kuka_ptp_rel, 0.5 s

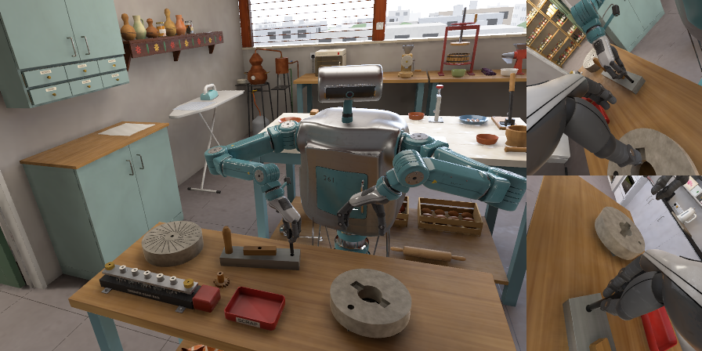R joints 87 44 -81 126 70 -59 17, 422 -61 106, 0 0 -100, 42 91 0, 4, tips 15 36 125, 21 54 125, 4 56 126. L joints 94 57 -65 111 112 -77 -31, 447 181 224, 0 0 -100, -9 100 0, 82, tips 15 2 125, 21 -96 125, 4 -96 125. Torso joints 238. Base. Camera 1263 425 756, -75 -52 -40, -54 84 -7

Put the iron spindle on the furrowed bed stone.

R: PTP_REL {A1 1.11, A2 -0.01, A3 0.95, A4 0.28, A5 1.58, A6 -1.03, A7 0.12}
R: GRIP(0.0)
R: SET_thumb({thumb_x 0.6, thumb_y 1.0, thumb_z -1.0})
R: SET_index({index_x -0.2, index_y -1.1, index_z -0.4})
L: GRIP(82.8)
